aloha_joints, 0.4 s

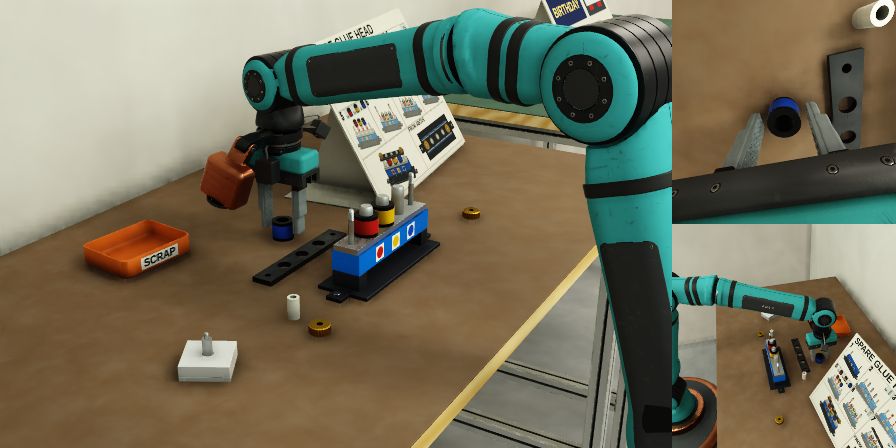R joints 28 13 91 0 75 -105, 700 -345 26, 0 0 -100, -97 24 0, 48. Camera 205 878 573, 29 -87 -39, -95 -31 -1
[0.496, 0.234, 1.591, 0.002, 1.316, -1.829, 0.44]

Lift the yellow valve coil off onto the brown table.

[0.500, 0.184, 1.507, 0.002, 1.450, -1.833, 0.44]
